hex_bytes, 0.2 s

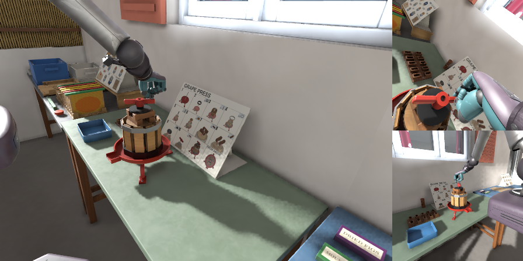R -152 294 809, 5 99 16, 27 -17 95, 0, tips 22 44 81, 17 50 125, 6 43 75, -10 40 66, -22 39 59. Base. Camera 569, 2 46 89, 100 -5 0

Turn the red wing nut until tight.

7DA7C77F6800800800FF4800800800800800800800800800800800800800800800800800800
